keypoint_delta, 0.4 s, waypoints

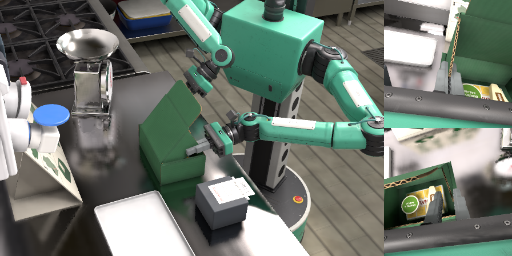R -1 961 1415, -68 68 -28, -33 5 94, 19. L 44 1009 1227, -91 18 -38, -39 -1 92, 2. Base. Camera 1115, 3 60 80, 100 -5 0

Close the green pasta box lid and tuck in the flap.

R526453486502515515519524539 L500500500502500496499500504
